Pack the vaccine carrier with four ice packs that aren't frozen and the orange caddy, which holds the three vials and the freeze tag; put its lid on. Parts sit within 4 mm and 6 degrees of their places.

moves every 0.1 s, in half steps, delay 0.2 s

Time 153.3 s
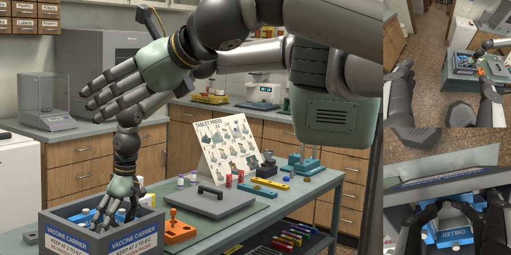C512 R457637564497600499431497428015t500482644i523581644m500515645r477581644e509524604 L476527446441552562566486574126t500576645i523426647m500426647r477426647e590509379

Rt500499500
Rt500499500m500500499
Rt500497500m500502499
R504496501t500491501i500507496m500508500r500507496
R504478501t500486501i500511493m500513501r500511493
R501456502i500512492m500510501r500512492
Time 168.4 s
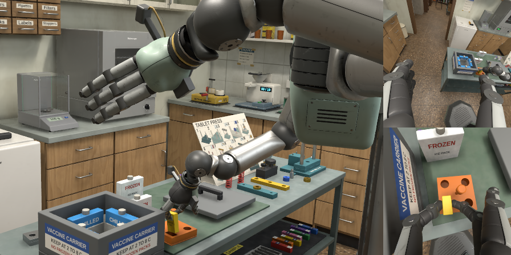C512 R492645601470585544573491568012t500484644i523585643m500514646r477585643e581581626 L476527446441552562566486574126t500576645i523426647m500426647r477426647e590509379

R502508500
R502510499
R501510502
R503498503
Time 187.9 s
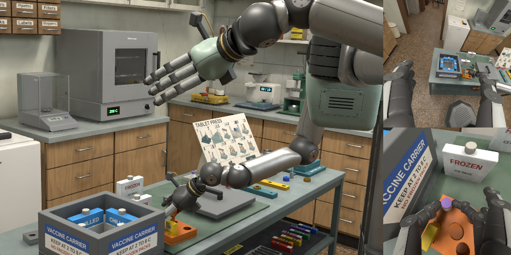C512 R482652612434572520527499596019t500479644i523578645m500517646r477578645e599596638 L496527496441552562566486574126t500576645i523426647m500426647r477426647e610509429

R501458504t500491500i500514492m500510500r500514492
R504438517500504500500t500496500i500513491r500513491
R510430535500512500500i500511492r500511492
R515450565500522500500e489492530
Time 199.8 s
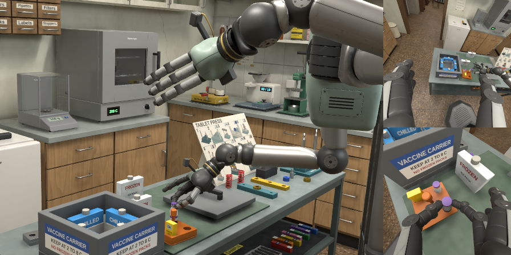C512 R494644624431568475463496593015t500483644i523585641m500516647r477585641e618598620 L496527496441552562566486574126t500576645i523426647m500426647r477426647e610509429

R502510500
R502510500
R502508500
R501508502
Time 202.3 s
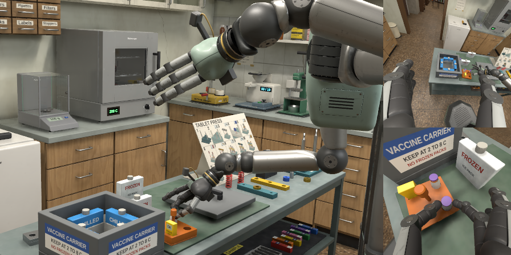C512 R494652624431568475463496593023t500479645i523586641m500519647r477586641e618598620 L496527496441552562566486574126t500576645i523426647m500426647r477426647e610509429

R502456500500504502500i500510493r500510493
R504438501500508500500i500507494r500507494
R503424503500514500500
R502414500500522500500
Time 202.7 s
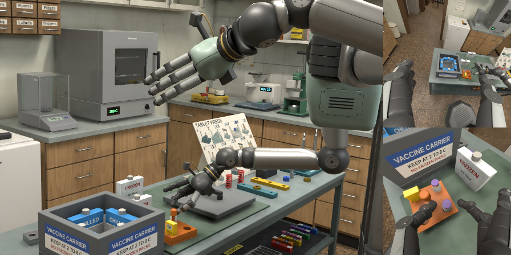C512 R494645624430568477465496594041t500470645i523599632m500529647r477599632e619598619 L496527496441552562566486574126t500576645i523426647m500426647r477426647e610509429

R502408499500526500500
R502412500500528500500i500501499r500501499
R502420500500530500500
R502438500500528500500
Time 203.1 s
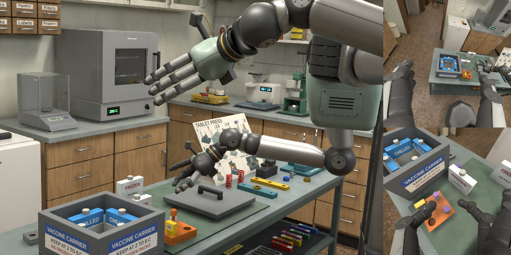C512 R494626624428568489481496598042t500469645i523602630m500529647r477602630e621596611 L496527496441552562566486574126t500576645i523426647m500426647r477426647e610509429

R504458501500526500500
R503488503500520500500
R503510503500514500500
hold
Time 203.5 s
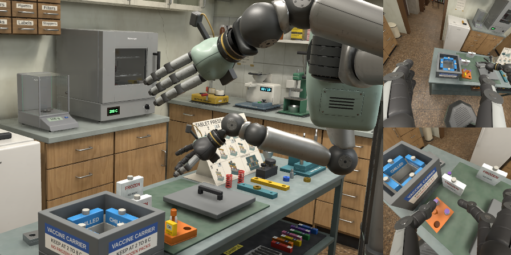C512 R494614624427569503501496600042t500469645i523602629m500529647r477602629e623596614 L496527496441552562566486574126t500576645i523426647m500426647r477426647e610509429

R501502502
hold
hold
hold
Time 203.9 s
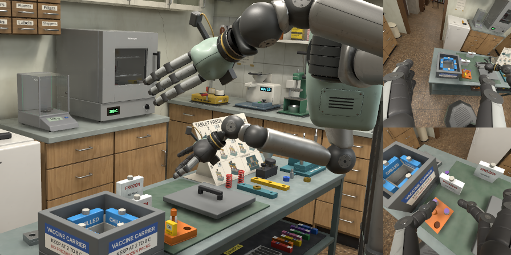C512 R494616624428569507505496600042t500469645i523602629m500529647r477602629e623597618 L496527496441552562566486574126t500576645i523426647m500426647r477426647e610509429

hold
hold
R501500502
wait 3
B500504498
B500513493
R502498500 B501525486
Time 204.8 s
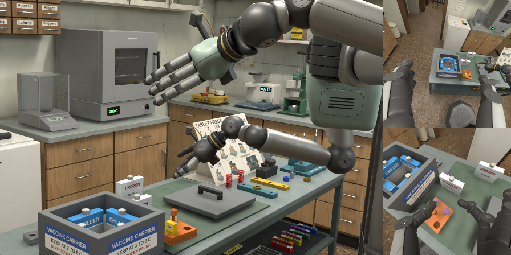C512 R494616624428569507505496600042t500469645i523602629m500529647r477602629e623597618 L496527496441552562566486574126t500576645i523426647m500426647r477426647e610509429

B501535480
B502544476
B502550473
B502554471
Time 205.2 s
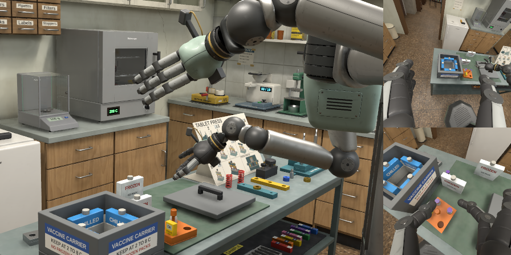C512 R494616621428568509509496600042t500469645i523602629m500529647r477602629e623597608 L491526493444552564568486572126t500576645i523426647m500426647r477426647e602509420

B502555470
B503553471
B503549473
B502541477
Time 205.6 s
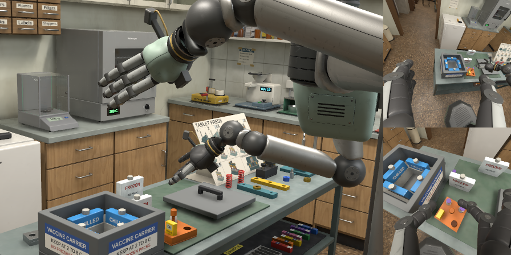C512 R492616606429569517519496598042t500469645i523602629m500529647r477602629e619597585 L476527479450552570575486564126t500576645i523426647m500426647r477426647e582509399

B501532482
B501522488
B500510494
hold
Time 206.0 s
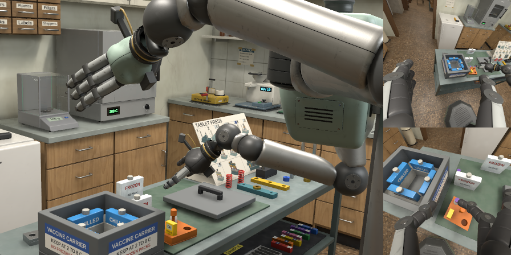C512 R489616597430569521525496597042t500469645i523602629m500529647r477602629e615597566 L465527471455552573579485559126t500576645i523426647m500426647r477426647e564509384

R505500505
hold
hold
hold
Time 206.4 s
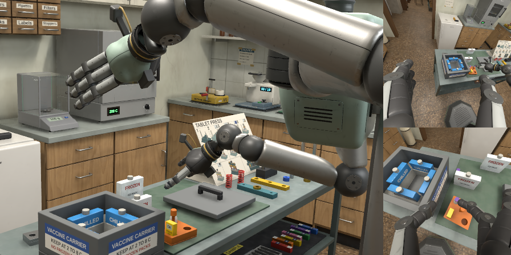C512 R490616598430569521526496596042t500469645i523602629m500529647r477602629e615597564 L465527473455552573580486559126t500576645i523426647m500426647r477426647e562509382

hold
hold
hold
R486506517499498498500m500501500
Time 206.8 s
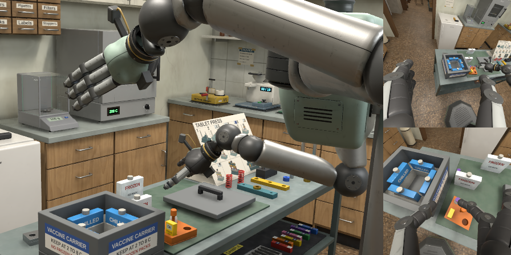C512 R489616597431569522526496596042t500469645i523602629m500529647r477602629e614597564 L464527471456552573580485559126t500576645i523426647m500426647r477426647e562509382

R464516530499494496500
R444524542498492493500
R433530547498490493500
R426534552498488491500
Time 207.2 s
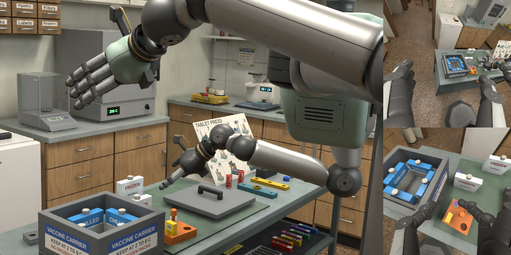C512 R484619601432570519523496597043t500469645i523602629m500530647r477602629e609597564 L465527472455552573580486559126t500576645i523426647m500426647r477426647e562509382

R425536556496488491500
R427534556496490491500
R429536555498490491500
R429536557500490492500e416476564
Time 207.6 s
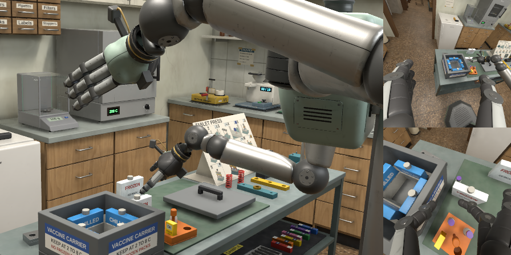C512 R469625611435575513515496599043t500469645i523602629m500530647r477602629e587596565 L464527471455552573579486559126t500576645i523426647m500426647r477426647e562509382

R429538557499490494500e417468570
R434542552498490493500e423462570
R442544543498490493500e429456565
R460542536501494494500
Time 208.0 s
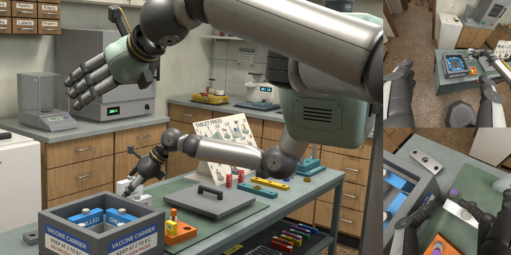C512 R450635624439579506506497600043t500469645i523602629m500530647r477602629e568591578 L464527472455552573580486559126t500576645i523426647m500426647r477426647e562509382

R479536520 L504498499
R496522509500500500500
R501504502
hold
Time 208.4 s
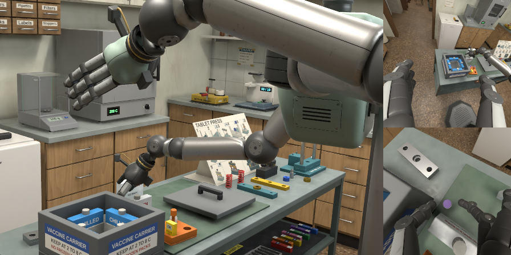C512 R442645630442582503502497600043t500469645i523602629m500530647r477602629e556583589 L464527472455552573580486559126t500576645i523426647m500426647r477426647e563509382

hold
hold
hold
hold
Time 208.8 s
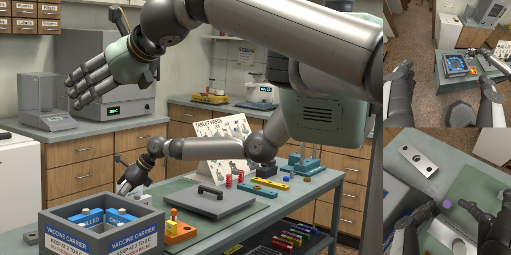C512 R442645630442581503502497600043t500469645i523602629m500530647r477602629e556583589 L465527471455552573580486559126t500576645i523426647m500426647r477426647e563509382

R502498499
hold
hold
R502498500
hold
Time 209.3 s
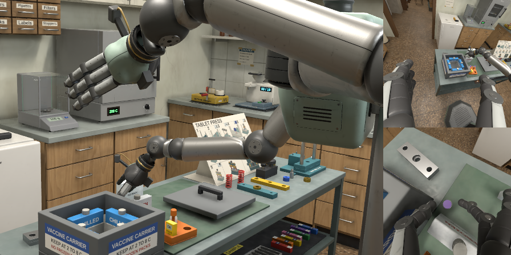C512 R442645630442581503502497600043t500469645i523602629m500530647r477602629e556583589 L465527471455552573580486559126t500576645i523426647m500426647r477426647e563509382

R502500500t500502500m500498500
R502512500t500505500m500495500
R502526499502498499500t500509500m500491500
R504528501t500511500m500489500
R504522501t500512500m500488500
R502516500t500503499i500500501m500496499r500500501
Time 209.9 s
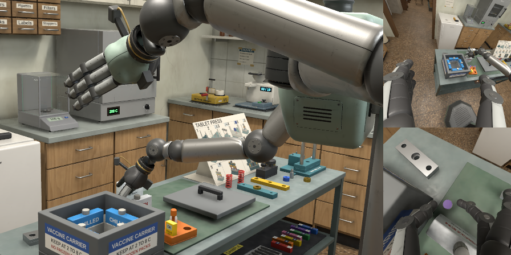C512 R442648630443582503501496600035t500473645i523602629m500526647r477602629e555582590 L464527471455552573580486559126t500576645i523426647m500426647r477426647e563509382

R502510500t500506498i500497502m500491497r500497503
Rt500502500i500500501m500497499r500500501
Rt500505499i500498502m500492498r500498502
Rt500509498i500496504m500487496r500495504
